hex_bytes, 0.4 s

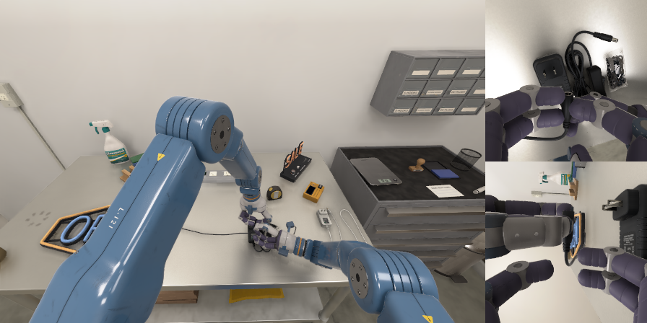R 35 631 409, -92 4 38, 7 99 8, 22, tips 0 -20 130, 12 18 131, -12 18 131. L 45 637 446, 12 99 -3, 94 -13 -30, 3, tips 0 11 129, 12 -9 130, -12 -9 130. Camera 1597, -1 61 79, 100 1 0

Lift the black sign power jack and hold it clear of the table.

800800800800800800D4380080080080080080080080080079184680E7FB806804FFF800800800800800800800800800
